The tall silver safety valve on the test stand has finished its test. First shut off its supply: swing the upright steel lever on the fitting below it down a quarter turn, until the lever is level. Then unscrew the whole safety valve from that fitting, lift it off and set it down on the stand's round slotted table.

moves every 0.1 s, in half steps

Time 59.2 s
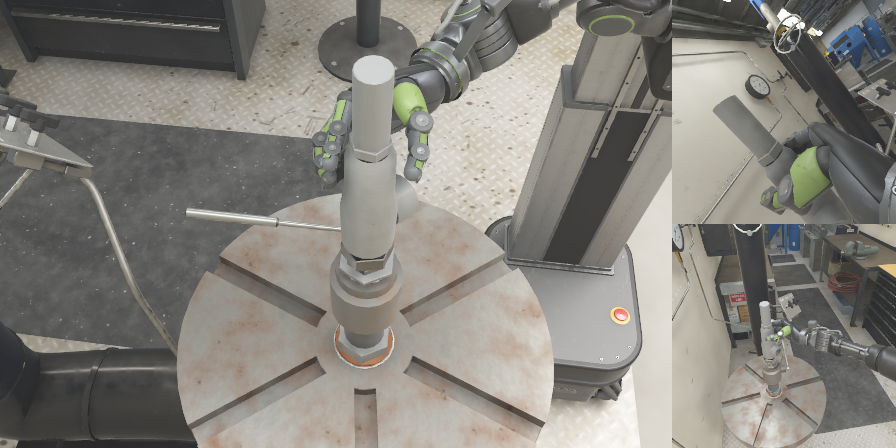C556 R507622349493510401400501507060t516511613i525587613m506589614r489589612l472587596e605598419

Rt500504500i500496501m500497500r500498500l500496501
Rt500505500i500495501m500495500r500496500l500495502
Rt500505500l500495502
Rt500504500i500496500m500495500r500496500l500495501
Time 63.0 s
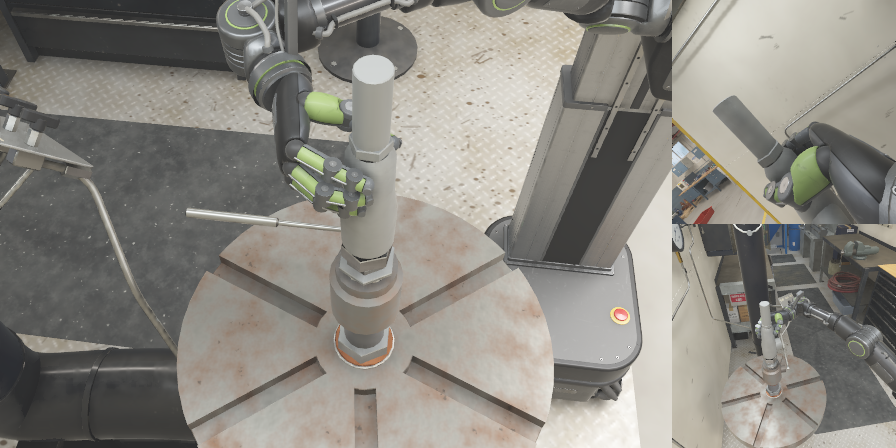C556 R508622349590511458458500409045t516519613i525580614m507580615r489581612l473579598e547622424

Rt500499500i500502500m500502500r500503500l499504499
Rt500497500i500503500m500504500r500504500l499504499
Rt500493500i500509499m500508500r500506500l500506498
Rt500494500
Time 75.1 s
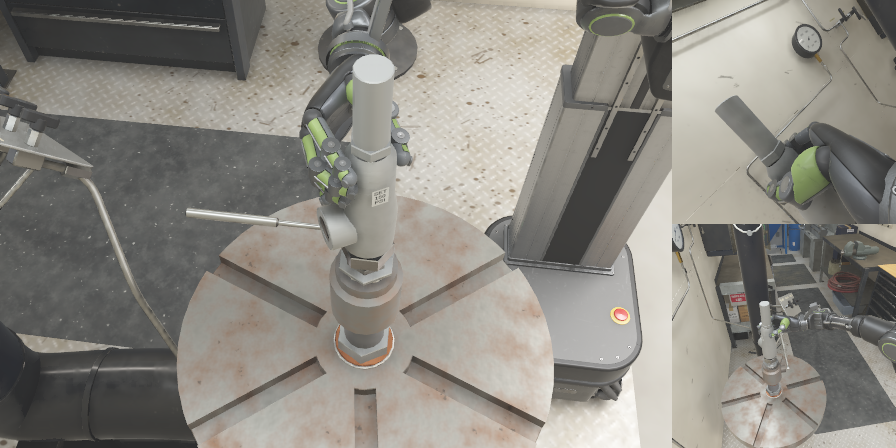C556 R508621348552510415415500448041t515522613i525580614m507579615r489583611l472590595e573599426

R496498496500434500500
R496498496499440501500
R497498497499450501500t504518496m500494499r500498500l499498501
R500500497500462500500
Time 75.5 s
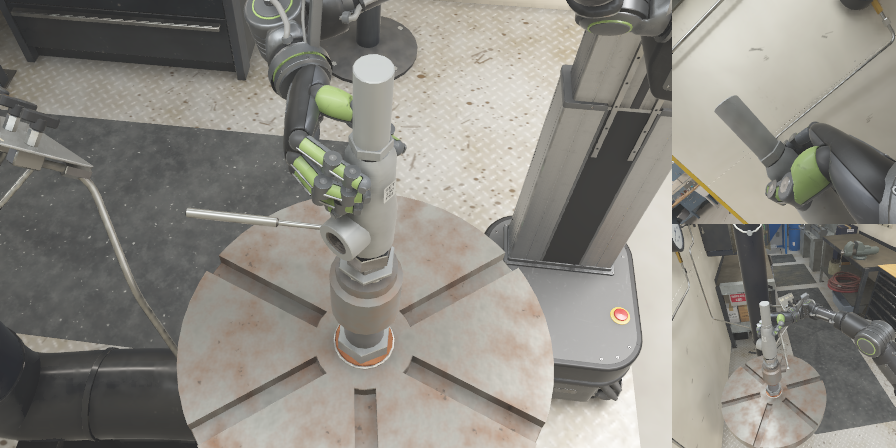C556 R508621348585510448448500415041t516521613i525579614m507578615r489582611l472587596e554613424

R500500497500474500500e446568502
R500498500
hold
R500498500500500500500
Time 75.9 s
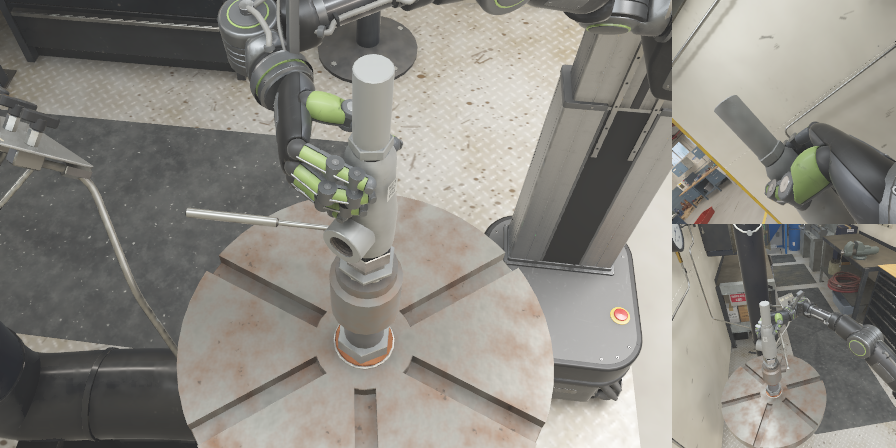C556 R508621349590510458458500409041t516521613i525579614m507578615r489582611l471586596e547621424

hold
hold
R501500501
hold
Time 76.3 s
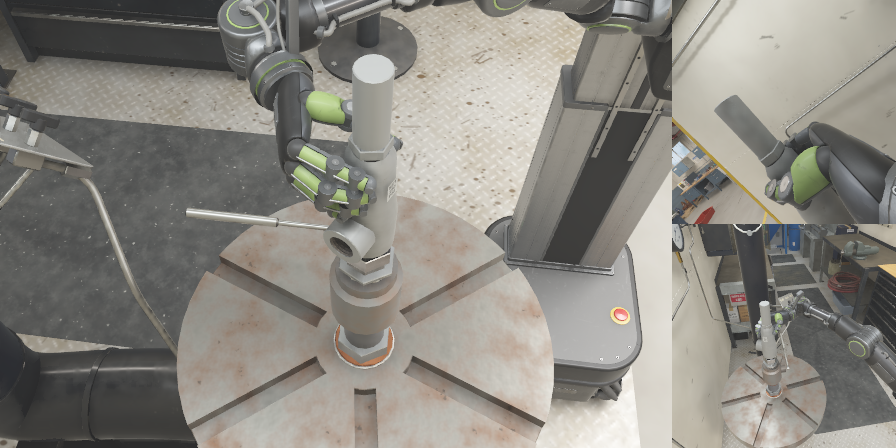C556 R508621349590510459458500409041t516521613i525579614m507578615r489582611l471586596e547622424

hold
hold
hold
R501498501
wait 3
Rt501512497i500497500m499496499l500499500
Rt500503500i500499500m500499500r500499500l500499500
R500496500t500499500i500501500m500501500r500501500l500501500
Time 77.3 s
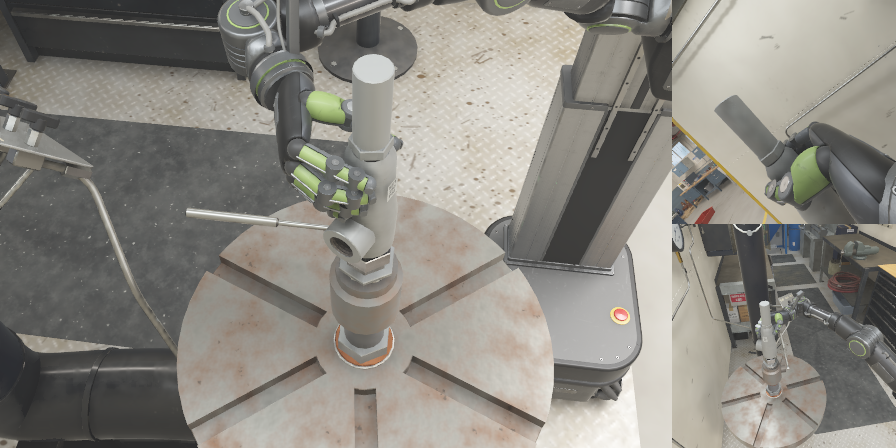C556 R508621349590510459458500409042t516521613i525580614m507579615r489582611l472585596e547622424

Rt500499500i500502500m500501500r500502500
Rt501499500i500502500m500502500r500503500l500502499
Rt501499500i500503500m500503500r500503500l500503499
Rt500493500i500506499m500508500r500507500l500506498
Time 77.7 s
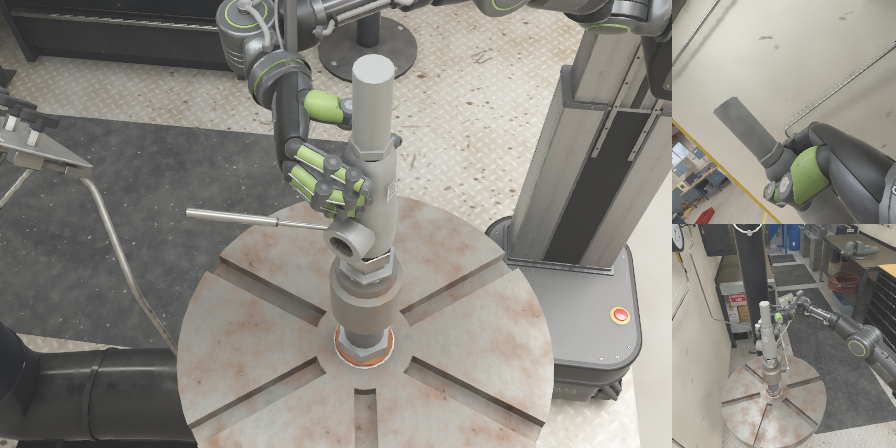C556 R508621349590510458458500409047t516518614i525582614m507581615r489584611l472587596e547622424

Rt500491500i500507499m500509500
R504498501t500493499i500505499m500506499r500504500l500502499
Rt500497499r499500500l500499500
Rr500499500
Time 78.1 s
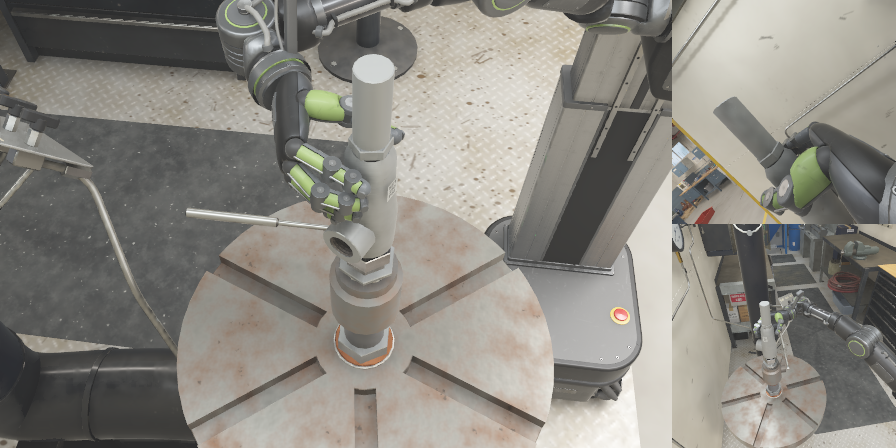C556 R508621349590510458458500409060t516511613i525585613m507588614r489589612l472589595e547622424

Rt500501500l500499501
R503498500500502500500
R503498500500508500500
R504498501500516500500
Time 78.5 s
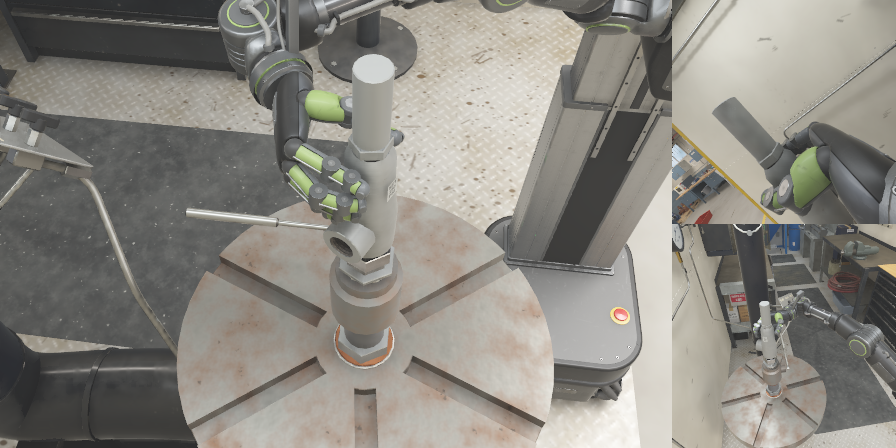C556 R507621348589510456455500411059t516512613i525585613m507589614r489589612l472589595e548621424

R506498503500526500500
R507498504500532500500
R506498506501538501500
R506498506501544501500
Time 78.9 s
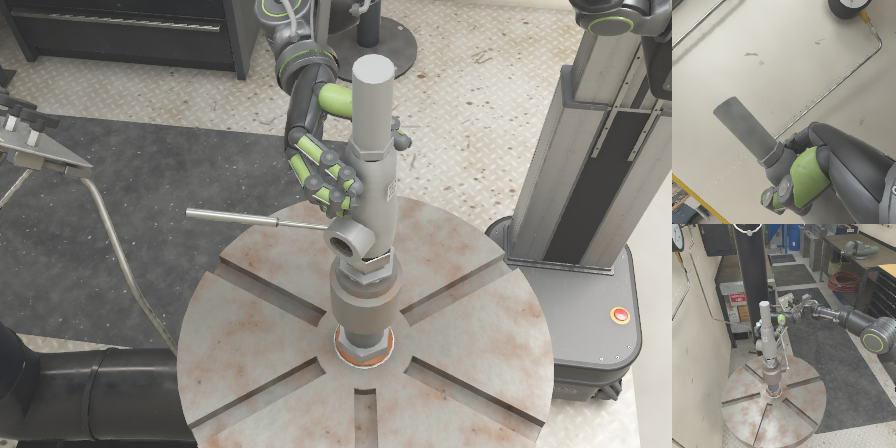C556 R507621348577510437436500423059t516512613i525585613m507589614r489589612l472589595e557608427

R507498504501552501500e589440494
R510500504500558500500e605450479
R508500503500562500500e612460477
R510498502500564500500e610470487
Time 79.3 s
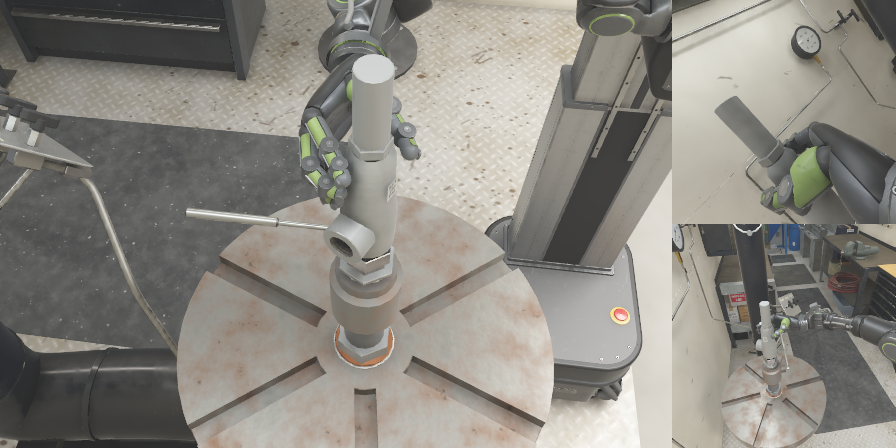C556 R508621348546510412411500454059t516512613i525585613m507589614r489589612l472589595e576597426

R508498503500564500500e608482487
R508500503500562500500
R508500500501556499500
R509502497501546499500e574510481
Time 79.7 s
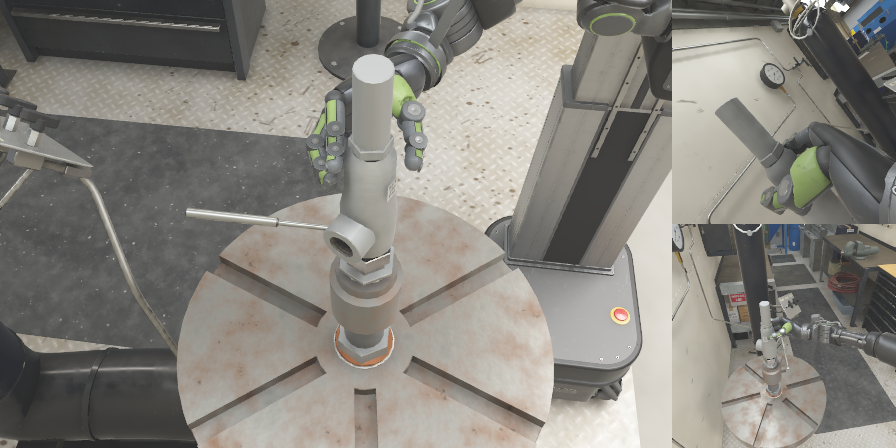C556 R507621349508510401400500492059t516512613i525585613m507589614r489589612l472589595e596595423

R507502496500536500500
R504502496500524500500
hold
Ri500504499
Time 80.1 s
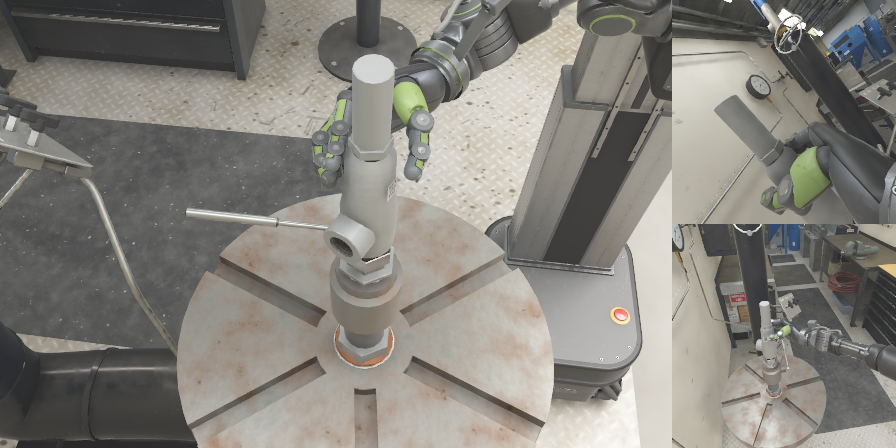C556 R507621349494511401400500506059t516512613i525585613m507589614r489589612l472589595e605598420

hold
R504498501500500500500
Rt500501500i500498500m500498500l500502499
Rt500505500i500494500m500495500r500496500l500499501
Ri500499500m500495500
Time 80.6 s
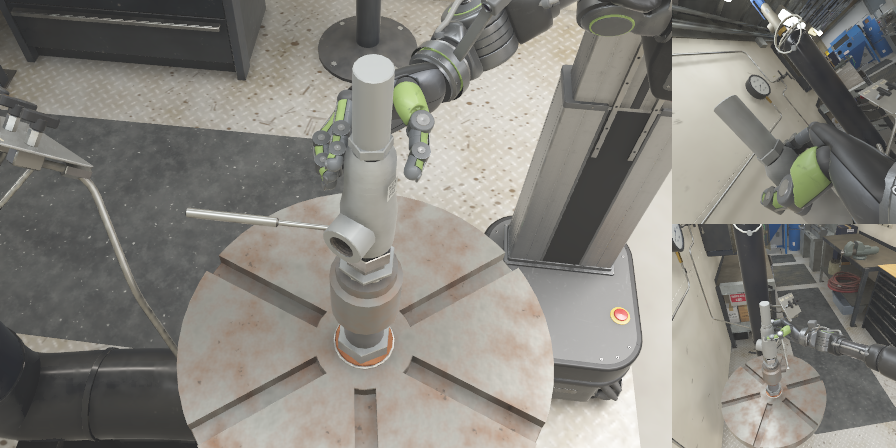C556 R507621349493511401400500507056t516513613i525583614m507587614r489588612l472590595e605598420

Rt500505500m500495500r500496500l500498501
Rt500504500m500495500r500496500l500495502
Rt500504500m500495500r500496500l500495502
Rt500504500m500495500r500496500
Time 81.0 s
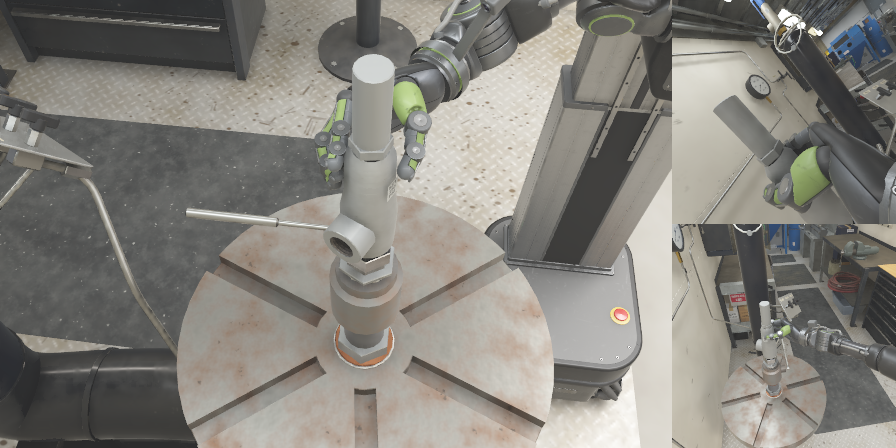C556 R507621349494511401400500507048t517518613i525583614m507581614r489583612l472584597e605598420

Rt500504500m500501500r500496500l500496501
Rt500501500i500498500m499500500r500497500l500494501
Rt500508499i500494500m500498500r500499500
Rt501515497i500491500m500495500l500501500
Rt501518496i500492500r500498500l500504499
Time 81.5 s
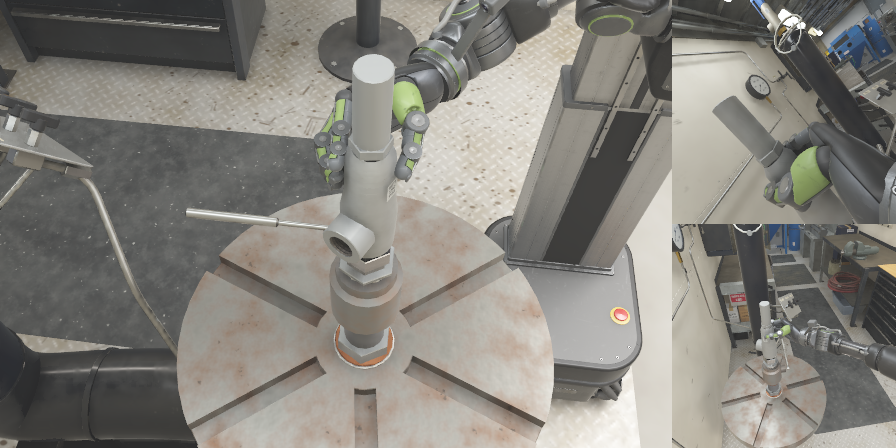C556 R507621349494511401400500507045t516519613i525580614m506581614r489581612l472579598e605598420

hold
R507496499500492500500l500499500
R504496499500482500500l500498501
R504496499499468501500
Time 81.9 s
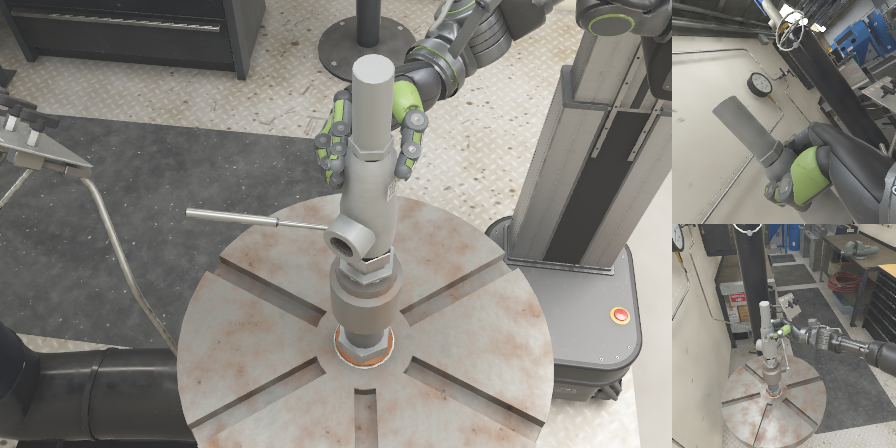C556 R507621349498511401400501502044t516520613i525580614m507580614r489581612l473580598e602596421

R501496499499456501500e426486522
R500496497499446501500e415498508
R500496497500436503500l500501500
R500496497500432503500
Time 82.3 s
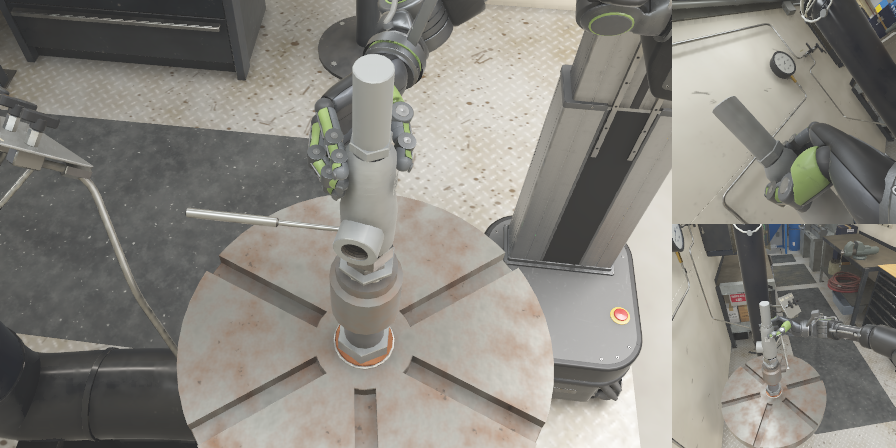C556 R507621349526510404404500474043t516520613i525579614m507579614r489581612l472580598e586595424

R500496497500430500500
R501496496500432500500
R500496494499432501500
R500496494499438501500
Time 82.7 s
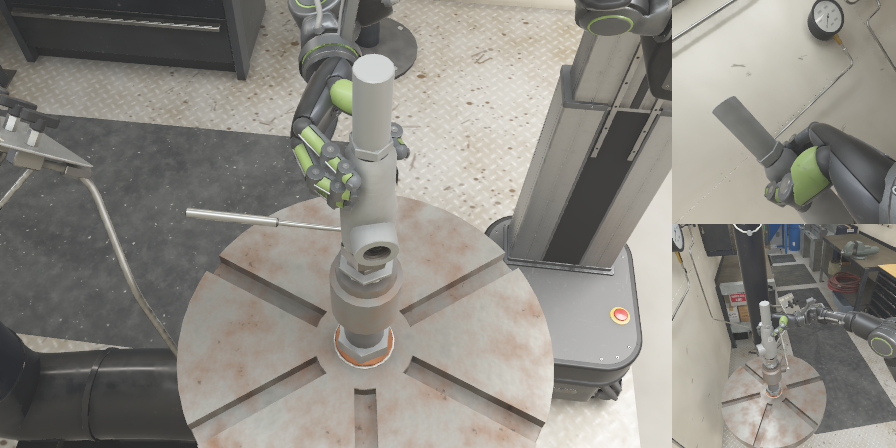C556 R507621348567510426426501433043t516520613i525579614m507579614r489581612l472581598e564604425

R501496496499446501500t503517496r500498500l500499500
R503498497499456501500
R504498499499468501500e439576498
R503496500499482501500l499503500
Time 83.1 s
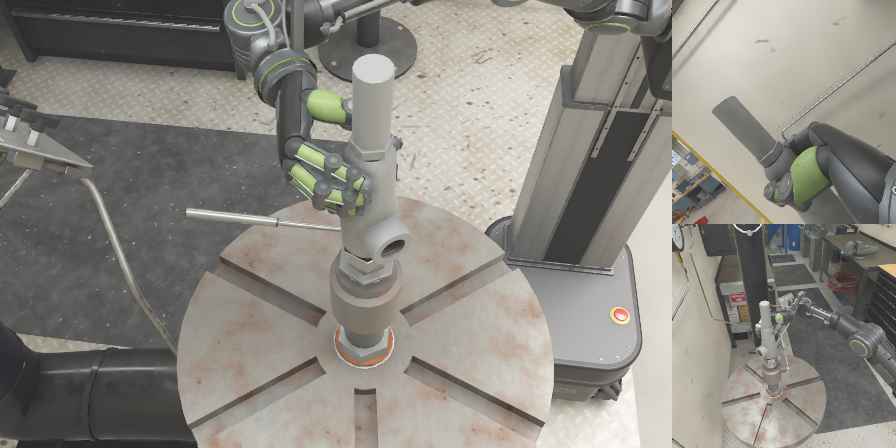C556 R508621348589510456456501410043t517519613i525579614m507579614r489581612l472580598e549619423

hold
R504496501
Rm499498499l500499500
Rl500498500
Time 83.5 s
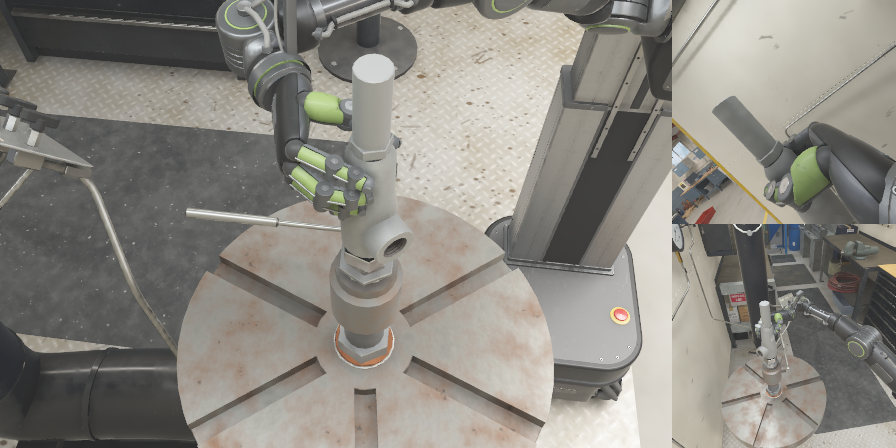C556 R508621348591510459459500409043t517519613i525579614m507579614r489581612l472581598e547622424

Rt501512498i500497500m500499500r500499500l500499500
Rt500503500i500499500l500502500
Rt500499500i500501500m501501500r500501500
Rt500499500i500502500m500502500r500502500l500503499
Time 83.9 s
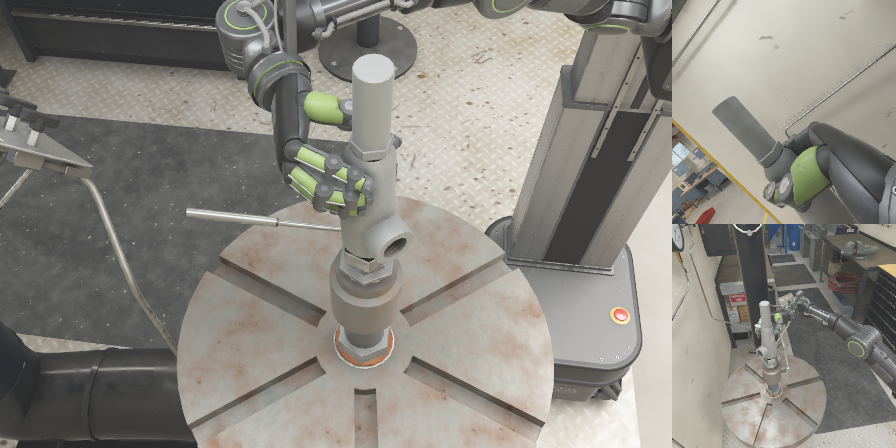C556 R507621348590510459458500409045t516518613i525579614m507579614r489581612l472580598e547622424

Rt500499500i500503500m500503500r500503500l499504499
Rt500498500i500503500m500503500r500504500l499504499
Rt500494500i500508499m500507500r500507500l500506498
Rm500507500l500505498
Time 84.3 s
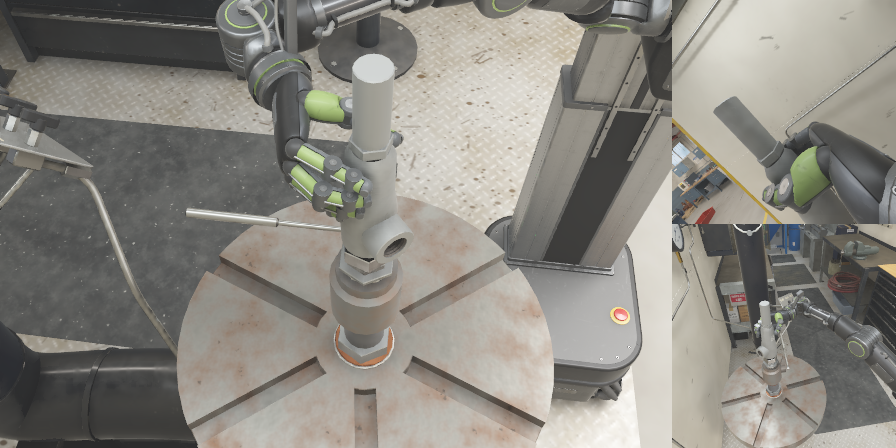C556 R508621349590510459458500409055t516514613i525585613m507585614r489587612l472586596e547622424

hold
hold
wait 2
R504498501500502500500
R503498500500508500500
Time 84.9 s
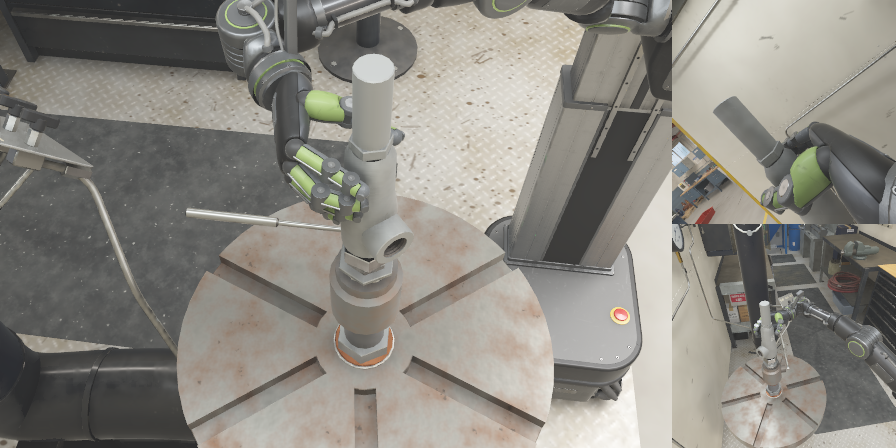C556 R508621348590510458458500409061t516511613i525588613m507589614r489589612l472589595e547622424

R504498501500516500500e522456517
R506498503501526501500
R506496506501532501500
R507496507501538501500
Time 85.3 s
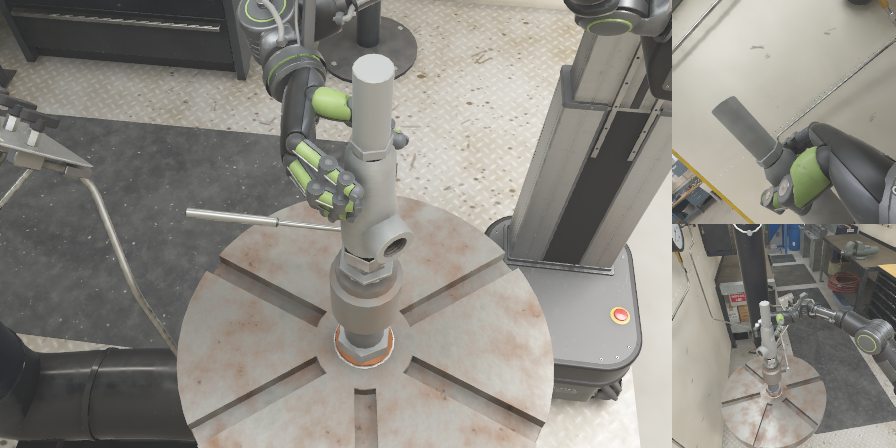C556 R507621348583510445444500417061t516511613i525588613m507589614r489589612l472589595e554611427

R507498504500544500500e571438506
R507500504500552500500e591442490
R508500503500556500500e603452477
R508498503500560500500e608460481
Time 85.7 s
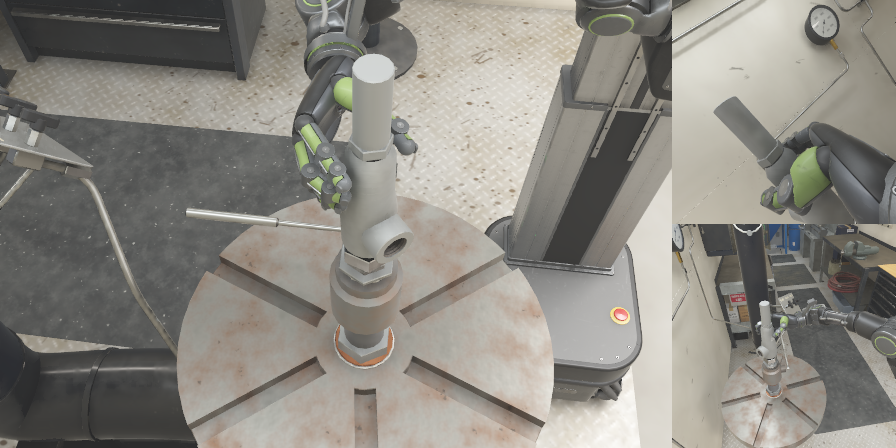C556 R508621349560510421420500440061t516511613i525588613m507589614r489589612l472589595e571599426

R508498503500564500500
R508498503500564500500
R510500502501562499500
R508500500501556499500
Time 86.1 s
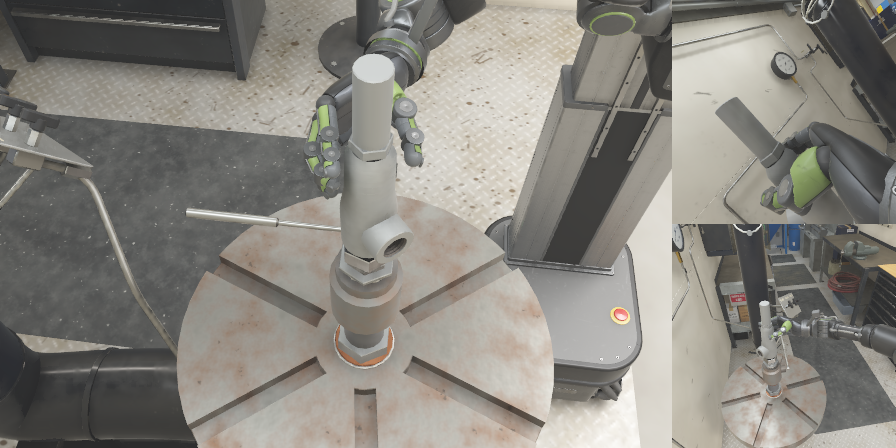C556 R507621349521510403402500479061t516511613i525588613m507589614r489589612l472589595e592595424

R509502497501546499500
R506502497500534500500
R504502496500522500500
R503500497500512500500
